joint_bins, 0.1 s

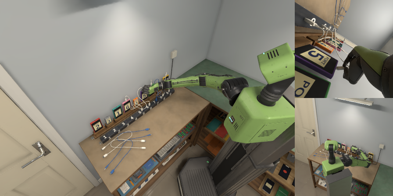R joints -7 58 74 26 -29, 552 -545 190, 87 -48 -7, 49 87 3, 0, tips 10 42 106, 19 53 109, 7 45 63, -10 44 56. Torso joints 793. Base. Camera 573 400 1041, -5 -70 -72, -100 9 -3

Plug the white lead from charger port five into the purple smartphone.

127 129 135 122 129 0 128 128 128 128 128 128 128 128 128 128 128 128 128 128 128 128
